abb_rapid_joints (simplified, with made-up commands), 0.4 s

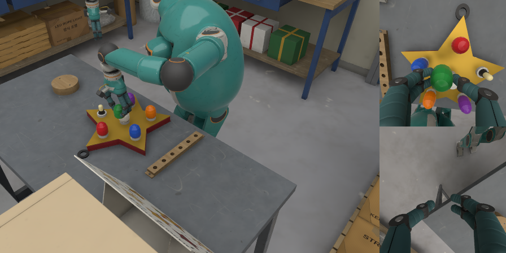R joints 59 112 -54 123 106 -76 -53, 319 -428 143, 0 0 -100, 15 99 0, 30, tips 0 -24 145, 12 23 146, -12 23 147. L joints 99 71 -82 120 -80 81 10, 386 191 138, -1 1 -100, 50 -86 -1, 33, tips 0 25 145, 12 -25 146, -12 -24 146. Torso joints 479. Base. Camera 576 1220 948, -32 -68 -66, -91 41 1
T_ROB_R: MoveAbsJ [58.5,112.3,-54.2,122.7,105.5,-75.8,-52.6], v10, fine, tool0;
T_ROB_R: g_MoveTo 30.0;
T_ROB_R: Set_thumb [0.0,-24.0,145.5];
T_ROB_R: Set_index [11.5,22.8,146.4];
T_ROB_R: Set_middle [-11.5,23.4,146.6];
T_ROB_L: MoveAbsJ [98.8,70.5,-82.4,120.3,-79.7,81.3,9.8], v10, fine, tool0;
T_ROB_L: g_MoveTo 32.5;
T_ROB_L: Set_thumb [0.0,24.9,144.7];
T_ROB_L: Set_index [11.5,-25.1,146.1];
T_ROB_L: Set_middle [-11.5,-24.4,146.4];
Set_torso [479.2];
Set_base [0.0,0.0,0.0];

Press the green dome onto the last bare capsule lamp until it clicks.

T_ROB_R: MoveAbsJ [58.6,112.5,-54.2,122.8,105.7,-75.7,-52.7], v10, fine, tool0;
T_ROB_R: g_MoveTo 30.2;
T_ROB_R: Set_thumb [0.0,-23.7,145.3];
T_ROB_R: Set_index [11.5,23.6,146.5];
T_ROB_R: Set_middle [-11.5,23.3,146.7];
T_ROB_L: MoveAbsJ [102.6,51.3,-83.5,106.0,-79.8,81.3,15.2], v300, fine, tool0;
T_ROB_L: g_MoveTo 17.8;
T_ROB_L: Set_thumb [0.0,-3.3,132.5];
T_ROB_L: Set_index [11.5,-2.0,138.1];
T_ROB_L: Set_middle [-11.5,-1.6,138.3];
